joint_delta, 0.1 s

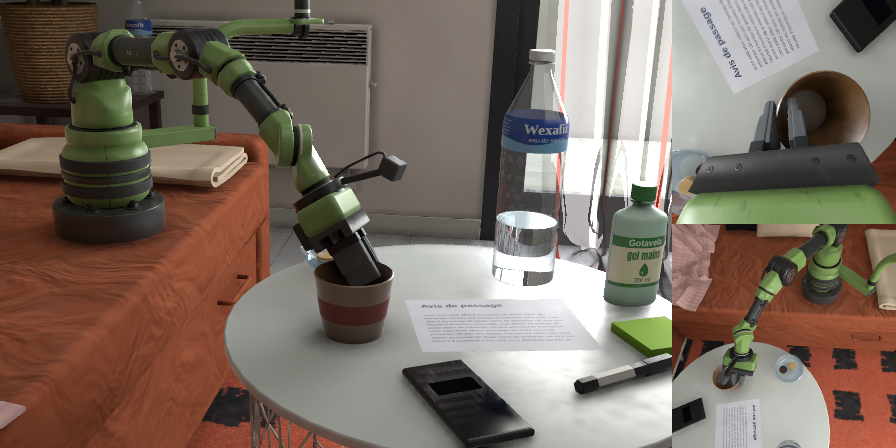R joints -10 79 46 17 27 123, 520 124 512, 51 25 -82, 62 -77 15, 13. Camera 1236 -447 870, -77 56 -31, 59 81 1

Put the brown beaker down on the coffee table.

R500497505502499498540
